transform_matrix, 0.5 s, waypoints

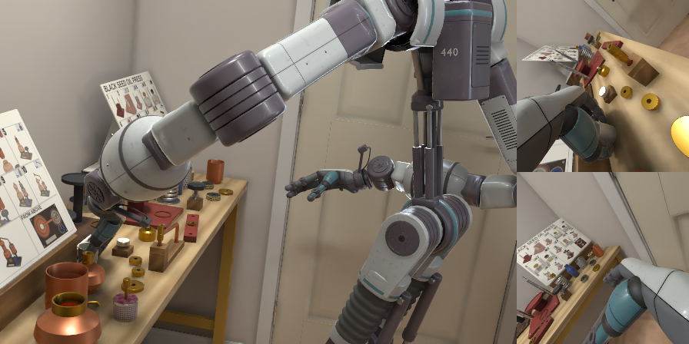R 390 -166 68, 37 83 -42, 87 -46 -16, 119, tips 21 -14 152, 30 130 154, 6 130 154. L 463 545 26, 34 23 -91, -57 82 0, 41, tips 21 -28 154, 30 -88 155, 6 -89 154. Base. Camera -663 1419 634, 59 -76 -26, -77 -63 11
right matrix: 0.323 0.872 0.367 0.390 0.308 -0.463 0.831 -0.166 0.895 -0.156 -0.418 0.068; gripper: 0.119; thumb: 0.021 -0.014 0.152; index: 0.030 0.130 0.154; middle: 0.006 0.130 0.154
left matrix: -0.749 -0.566 0.344 0.463 -0.516 0.824 0.233 0.545 -0.416 -0.003 -0.910 0.026; gripper: 0.041; thumb: 0.021 -0.028 0.154; index: 0.030 -0.088 0.155; middle: 0.006 -0.089 0.154
base: 0.000 0.000 0.000

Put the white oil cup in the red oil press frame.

right middle: 0.006 0.130 0.155
left gripper: 0.022; thumb: 0.022 -0.037 0.152; index: 0.030 -0.082 0.154; middle: 0.006 -0.084 0.154
